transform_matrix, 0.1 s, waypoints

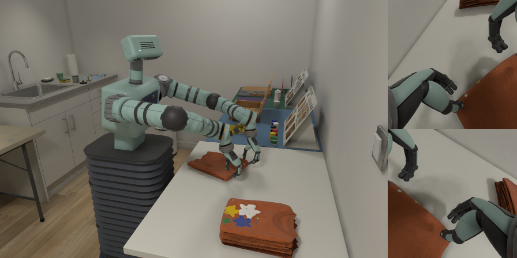R 525 -87 46, -28 28 -92, 85 -37 -37, 25, tips 13 20 104, 18 58 105, 3 58 105. L 583 44 47, -40 3 -92, -85 37 38, 25, tips 12 -20 105, 18 -59 105, 3 -58 106. Base. Camera 707 -1239 690, -27 90 -35, 96 28 -3
right matrix: 0.447 0.849 -0.282 0.525 0.885 -0.374 0.277 -0.087 0.129 -0.373 -0.919 0.046; gripper: 0.025; thumb: 0.013 0.020 0.104; index: 0.018 0.058 0.105; middle: 0.003 0.058 0.105
left matrix: -0.347 -0.850 -0.395 0.583 -0.930 0.368 0.026 0.044 0.124 0.376 -0.918 0.047; gripper: 0.025; thumb: 0.012 -0.020 0.105; index: 0.018 -0.059 0.105; middle: 0.003 -0.058 0.106
base: 0.000 0.000 0.000

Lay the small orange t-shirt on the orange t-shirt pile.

right matrix: 0.428 0.859 -0.280 0.524 0.895 -0.358 0.268 -0.088 0.130 -0.366 -0.922 0.035; index: 0.017 0.058 0.105
left matrix: -0.347 -0.851 -0.393 0.584 -0.930 0.367 0.026 0.045 0.122 0.375 -0.919 0.034; index: 0.018 -0.058 0.106; middle: 0.003 -0.059 0.105
base: 0.000 -0.001 0.001
